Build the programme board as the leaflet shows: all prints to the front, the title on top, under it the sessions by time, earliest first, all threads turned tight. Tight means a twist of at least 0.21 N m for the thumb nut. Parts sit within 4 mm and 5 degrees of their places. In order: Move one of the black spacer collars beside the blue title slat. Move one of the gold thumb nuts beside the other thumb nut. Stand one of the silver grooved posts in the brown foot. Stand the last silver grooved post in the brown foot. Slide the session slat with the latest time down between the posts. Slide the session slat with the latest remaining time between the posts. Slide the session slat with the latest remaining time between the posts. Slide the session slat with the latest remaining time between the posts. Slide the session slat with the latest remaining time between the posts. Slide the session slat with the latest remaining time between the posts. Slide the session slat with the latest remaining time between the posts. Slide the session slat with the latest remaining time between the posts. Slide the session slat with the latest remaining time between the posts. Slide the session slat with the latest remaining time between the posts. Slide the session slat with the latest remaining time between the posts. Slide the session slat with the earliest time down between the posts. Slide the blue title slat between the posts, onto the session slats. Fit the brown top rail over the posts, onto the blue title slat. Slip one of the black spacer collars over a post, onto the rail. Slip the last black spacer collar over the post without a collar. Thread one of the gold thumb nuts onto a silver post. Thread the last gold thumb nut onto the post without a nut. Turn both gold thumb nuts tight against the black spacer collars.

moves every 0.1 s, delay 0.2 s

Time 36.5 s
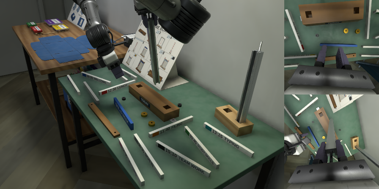C530 R503565495512596524593480531026e524539407 L475614483538592511528500404030e429542549

R481514507502490500500
R493514502501496500500
R500510500
hold
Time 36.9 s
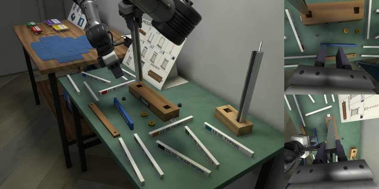C530 R490570499507595530584478549026e520542413 L474614483538592511528500404030e429542549

hold
hold
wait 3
R501504500
R501508500
